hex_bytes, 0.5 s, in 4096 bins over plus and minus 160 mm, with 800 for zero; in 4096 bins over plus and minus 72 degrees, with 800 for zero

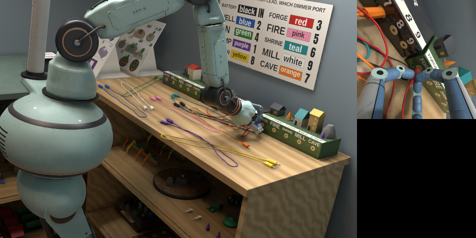R 351 504 1417, 72 50 49, 69 -44 -57, 7, tips 0 -13 133, 5 3 129, -11 9 133. Base. Camera 539, 4 34 94, 99 -11 0

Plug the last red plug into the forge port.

81080D81B800800800FFF800800800800800800800800800800800800
